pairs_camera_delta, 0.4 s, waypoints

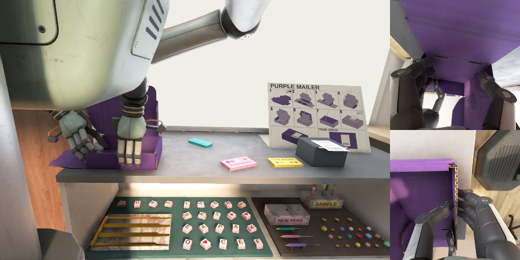R -195 93 638, -13 93 33, 9 34 -94, 0, tips 0 -9 144, 23 7 147, 0 6 146, -23 5 146. L -322 68 697, 59 77 27, -8 -27 96, 86, tips 0 55 144, 23 -49 147, 0 -48 147, -23 -54 145. Base. Camera 1029, 4 -96 -28

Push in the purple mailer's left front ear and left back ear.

R: position x=-3 y=-2 z=+1 rotation rx=+0.3 ry=-0.1 rz=+0.3 thumb thumb_x=+0 thumb_y=+22 thumb_z=-13 index index_x=+0 index_y=-17 index_z=-8 middle middle_x=+0 middle_y=-11 middle_z=-5 ring ring_x=+0 ring_y=-13 ring_z=-6 | L: position x=+5 y=+2 z=+0 rotation rx=+0.2 ry=+0.2 rz=+0.1 grip=-2 thumb thumb_x=+0 thumb_y=-3 thumb_z=+1 index index_x=+0 index_y=+0 index_z=+0 middle middle_x=+0 middle_y=+0 middle_z=+0 ring ring_x=+0 ring_y=+2 ring_z=+1 | base forward=+0 left=+0 turn_left=+0.0
